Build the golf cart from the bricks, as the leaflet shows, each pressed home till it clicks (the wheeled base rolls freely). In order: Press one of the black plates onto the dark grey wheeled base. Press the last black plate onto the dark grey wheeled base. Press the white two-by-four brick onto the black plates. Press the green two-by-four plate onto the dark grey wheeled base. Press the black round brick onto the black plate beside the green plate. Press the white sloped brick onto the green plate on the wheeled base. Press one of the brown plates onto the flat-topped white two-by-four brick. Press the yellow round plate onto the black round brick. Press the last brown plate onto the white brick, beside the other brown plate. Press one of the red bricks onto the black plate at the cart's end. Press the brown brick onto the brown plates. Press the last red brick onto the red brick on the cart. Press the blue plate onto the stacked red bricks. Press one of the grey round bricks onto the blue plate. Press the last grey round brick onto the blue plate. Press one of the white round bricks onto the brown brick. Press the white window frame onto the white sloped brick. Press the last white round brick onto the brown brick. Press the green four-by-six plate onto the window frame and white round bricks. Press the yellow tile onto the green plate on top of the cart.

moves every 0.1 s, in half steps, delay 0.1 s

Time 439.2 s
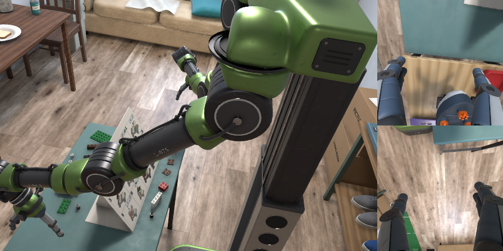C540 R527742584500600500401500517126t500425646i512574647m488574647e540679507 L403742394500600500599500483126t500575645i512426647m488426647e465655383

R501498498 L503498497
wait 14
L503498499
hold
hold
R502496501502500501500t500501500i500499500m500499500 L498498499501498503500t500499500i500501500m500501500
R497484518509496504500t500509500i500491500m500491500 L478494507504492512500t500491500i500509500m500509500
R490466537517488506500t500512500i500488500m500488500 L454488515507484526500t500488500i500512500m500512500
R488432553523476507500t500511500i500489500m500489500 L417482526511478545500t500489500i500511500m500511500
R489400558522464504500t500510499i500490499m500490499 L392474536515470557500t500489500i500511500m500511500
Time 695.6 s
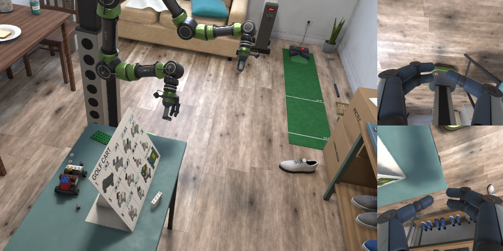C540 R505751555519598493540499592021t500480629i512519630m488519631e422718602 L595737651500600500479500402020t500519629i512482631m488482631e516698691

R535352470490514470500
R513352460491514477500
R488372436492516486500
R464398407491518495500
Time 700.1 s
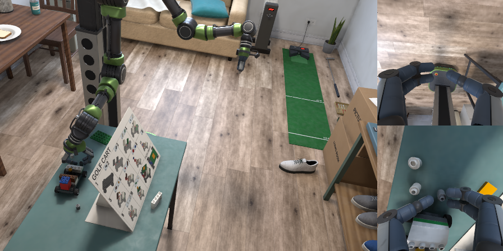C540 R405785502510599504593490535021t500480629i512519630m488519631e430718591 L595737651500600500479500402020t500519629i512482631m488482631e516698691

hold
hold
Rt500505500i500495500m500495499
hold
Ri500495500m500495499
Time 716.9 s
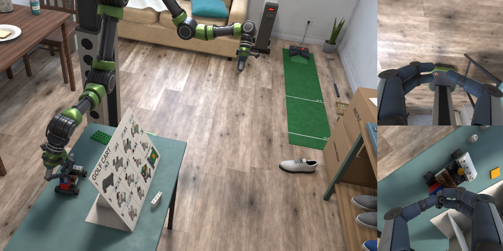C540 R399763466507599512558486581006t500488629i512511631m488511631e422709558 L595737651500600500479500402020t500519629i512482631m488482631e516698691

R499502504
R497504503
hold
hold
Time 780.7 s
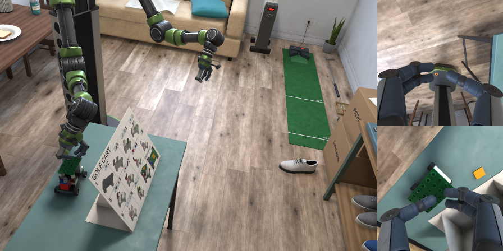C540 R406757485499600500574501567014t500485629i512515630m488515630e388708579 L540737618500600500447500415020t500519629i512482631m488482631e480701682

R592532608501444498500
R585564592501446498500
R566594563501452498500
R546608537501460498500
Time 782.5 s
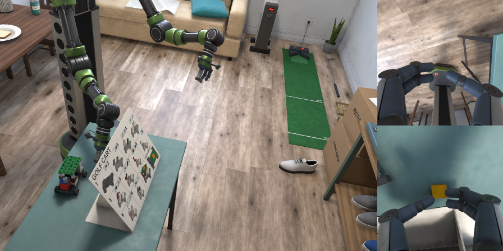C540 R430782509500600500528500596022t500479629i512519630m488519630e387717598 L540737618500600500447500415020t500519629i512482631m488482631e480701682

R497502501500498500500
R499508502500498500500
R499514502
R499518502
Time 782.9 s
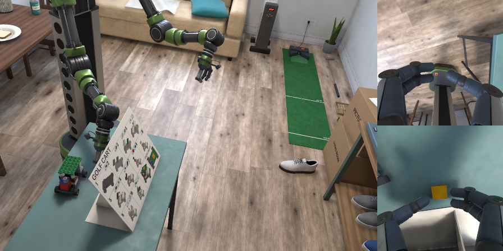C540 R430783509500600500527500596035t500473629i512525630m488525630e387717598 L540737618500600500447500415020t500519629i512482631m488482631e480701682

R499520502
R499518502
R499514502
hold
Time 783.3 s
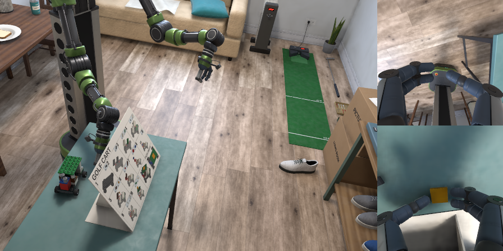C540 R430787509500600500527500596035t500473629i512525630m488526630e387716597 L540737618500600500447500415020t500519629i512482631m488482631e480701682

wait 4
R497500501
hold
hold
hold
Rt500504500i500496500m500496500
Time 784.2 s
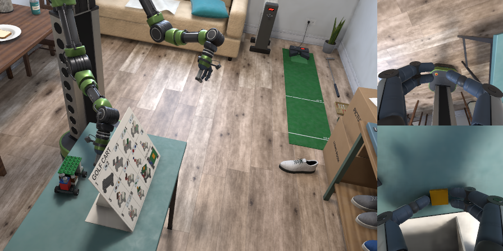C540 R430788509500600500527500596035t500473629i512525630m488526630e387716597 L540737618500600500447500415020t500519629i512482631m488482631e480701682

Ri500495500m500495500
Rt500504500m500495500
Rt500504500i500495500m500495500
Rt500504500i500495500m500495500
Rt500500501i500500501m500499500
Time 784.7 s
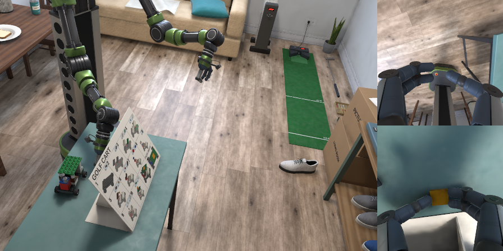C540 R430788509500600500527500596026t500477629i512521630m488521631e387716597 L540737618500600500447500415020t500519629i512482631m488482631e480701682

Rt500503499i500498499m500498499
Rt500503498
Rt500505498i500497499m500497499
Ri500497499
Rt500503499
hold
Rm500497499
Rt500503499i500496498m500496498
hold
Rt500504498i500495498m500495498
R497500501
R497498501t500505498m500494498
hold
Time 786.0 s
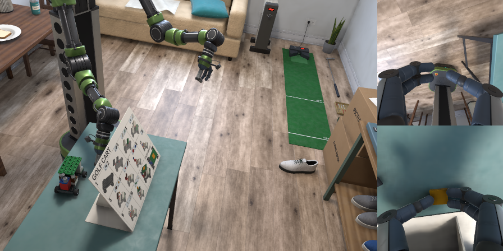C540 R430787509500600500527500596021t500481628i512519630m488519631e387716597 L540737618500600500447500415020t500519629i512482631m488482631e481701681

R500496500t500507497i500494497m500494497
hold
R499494502
R499492502t500509496i500493497m500493497
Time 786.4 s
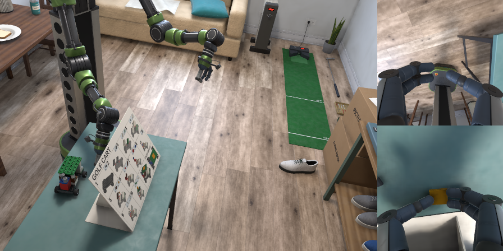C540 R430787509500600500527500596021t500480628i512519630m488519630e387716597 L540737618500600500447500415020t500519629i512482631m488482631e481701681

R499478502
R499456502t500510495i500492497m500492497
R500422500500498500500
R501384498500494500500t500511493m500491496
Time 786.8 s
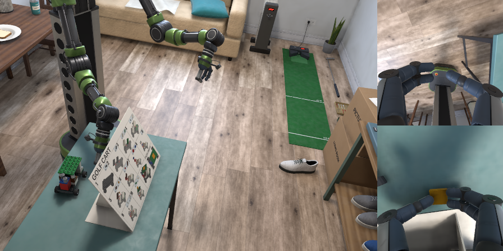C540 R430784509500600500527500596021t500480629i512519630m488519630e387716598 L540737618500600500447500415020t500519629i512482631m488482631e480701682

R489364485500490500500t500512493i500491496
R467362464500488500500
R439388434500486500500t500513492i500490495m500490495
R413428409502484501500
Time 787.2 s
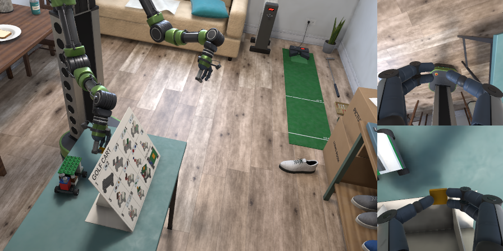C540 R428763507500600500522500598021t500481628i512519630m488519631e386716597 L540737618500600500447500415020t500519629i512482631m488482631e480701682

R399464395501486503500
R393488393499488502500t500514492i500489495m500488495
R406504409498490499500
R427516432498494499500t500515491i500488494m500488494
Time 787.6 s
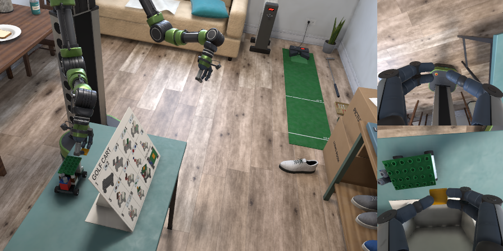C540 R415755493500600501515499599021t500481628i512519630m488519631e384713587 L540737618500600500447500415020t500519629i512482631m488482631e481701682

R454520459
R477516481
R491510495
hold
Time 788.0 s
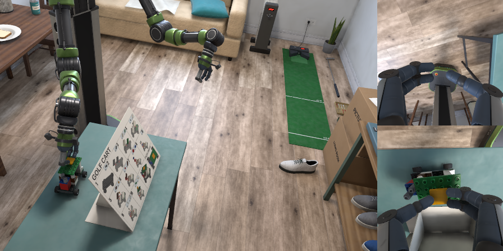C540 R403757481500600501511499599021t500481628i512519631m488519631e381711581 L540737618500600500447500415020t500519629i512482631m488482631e480701682

R499502502
R499500502
hold
hold
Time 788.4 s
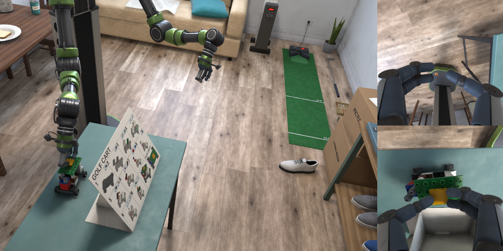C540 R402759480500600500511500599021t500481628i512519631m488519631e381711581 L540737618500600500447500415020t500519629i512482631m488482631e480701682

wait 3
R500498504498498499500
R500500504
R500504504
R499508502
R499510502497500501500
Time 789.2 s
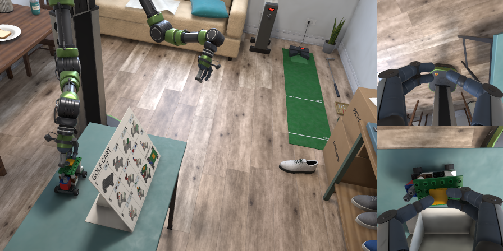C540 R402759480500600499511501599021t500481628i512519631m488519631e381711582 L540737618500600500447500415020t500519629i512482631m488482631e480701682

hold
R499504504
hold
hold
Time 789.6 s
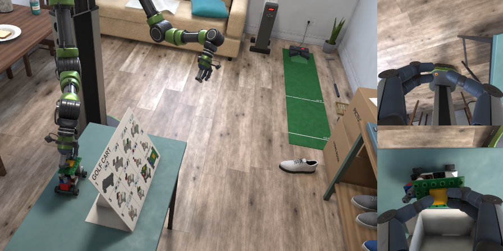C540 R402761480499600498510502599021t500481628i512519631m488519631e381711582 L540737618500600500447500415020t500519629i512482631m488482631e480701682

hold
hold
hold
R499506504t500519488i500485493m500485492
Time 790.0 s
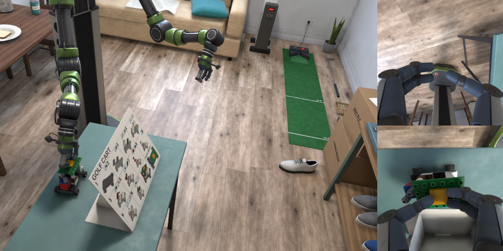C540 R402761481500600498510502599021t500481628i512519630m488519631e381711582 L540737618500600500447500415020t500519629i512482631m488482631e480701682

R499510504t500519487m500484492
R498516506i500484492m500484491
R497520507
R497522507
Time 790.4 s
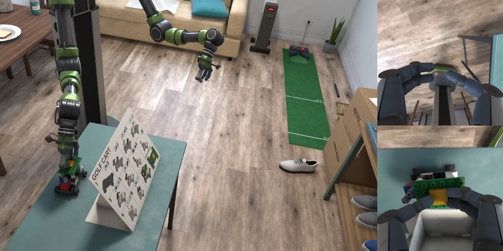C540 R402761481500600498510502599021t500481628i512519630m488519631e381711582 L540737618500600500447500415020t500519629i512482631m488482631e481701682

R497520507
hold
R498520506
hold
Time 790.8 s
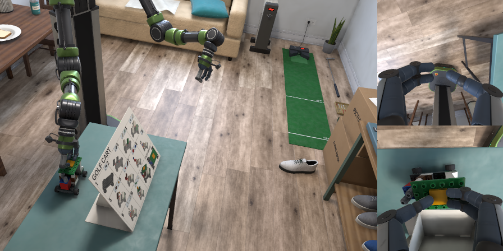C540 R402762481500600497510503599021t500480628i512518630m488518630e381711583 L540737618500600500447500415020t500519629i512482631m488482631e481701681

hold
hold
hold
hold
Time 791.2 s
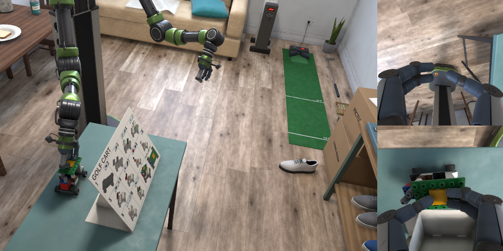C540 R402762481500600497510503599021t500480628i512518630m488518630e381711583 L540737618500600500447500415020t500519629i512482631m488482631e481701681

R497510503503500499500t500511495i500492497m500492497
R497502501t500501500i500499500m500499500
R498498499t500498500i500501500m500501500
R499496497t500497500i500503500m500503500
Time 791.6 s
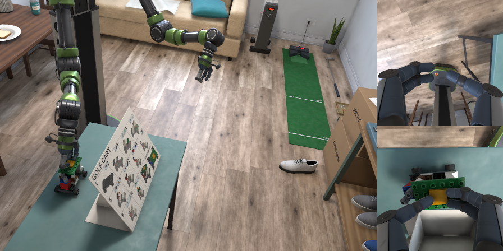C540 R402762481500600498510502599021t500480628i512518630m488518630e381711582 L540737618500600500447500415020t500519629i512482631m488482631e481701681

R500494500t500495500i500505500m500505500
R499490502
R499474504
R496452505500502500500t500499500i500503500m500503500
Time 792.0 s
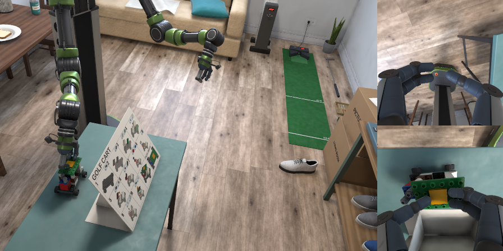C540 R402761480500600499510501599030t500475628i512523630m488523630e381711582 L540737618500600500447500415020t500519629i512482631m488482631e481701681

R486422510500514500500t500499501
R473400520500530500500t500499501
R451398544502544501500
R436412568502550501500t500499501i500501501
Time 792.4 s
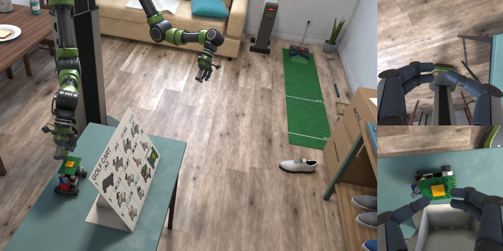C540 R400748482500600498521502598033t500474629i512525630m488525630e381711582 L540737618500600500447500415020t500519629i512482631m488482631e481701681

R423438591502552501500m500501501
R418462604502552501500
R419484606502548501500
R428494601502542501500
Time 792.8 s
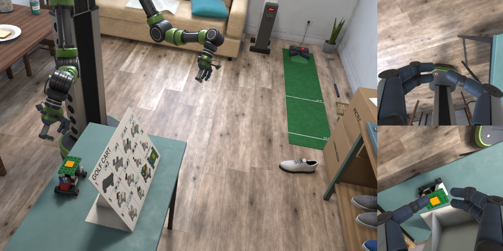C540 R387738497500600499549501587035t500473630i512526631m488526631e377715589 L540737618500600500447500415020t500519629i512482631m488482631e481701682

R441498582502532501500
R456500565504522501500
R474500539502512501500
R486500520502506501500
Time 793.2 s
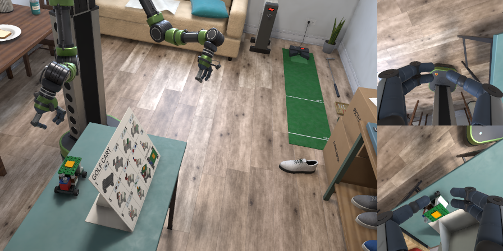C540 R378738510500600499564501577035t500473630i512526631m488526631e374719600 L540737618500600500447500415020t500519629i512482631m488482631e481701681

hold
hold
hold
hold
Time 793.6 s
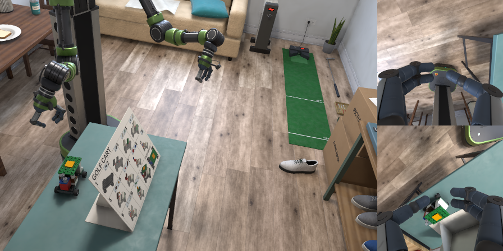C540 R377738512500600500565500576035t500473630i512526631m488526631e373719602 L540737618500600500447500415020t500519629i512482631m488482631e481701681

hold
hold
hold
hold
